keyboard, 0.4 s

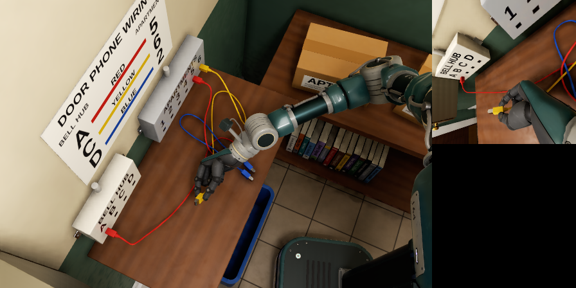R -45 1022 315, -36 24 -90, -65 62 43, 0, tips 12 36 124, 20 58 126, 7 45 63, -10 43 56, -22 42 51. Base. Camera 1112, -1 91 41, 100 1 0

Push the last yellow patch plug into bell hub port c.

> a26 r12 s12 k15 e12 l10 x1
